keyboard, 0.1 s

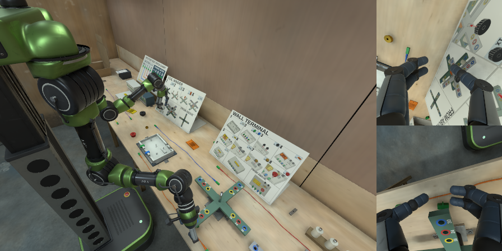R 15 755 290, 0 100 -3, -44 2 90, 36, tips 0 -27 130, 12 26 130, -12 26 130. L -171 664 1092, -2 100 -2, 53 3 85, 43, tips 0 30 146, 12 -30 147, -12 -30 147. Base. Camera 780, 2 61 79, 100 -2 0

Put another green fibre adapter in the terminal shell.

R> d9 f1 w6
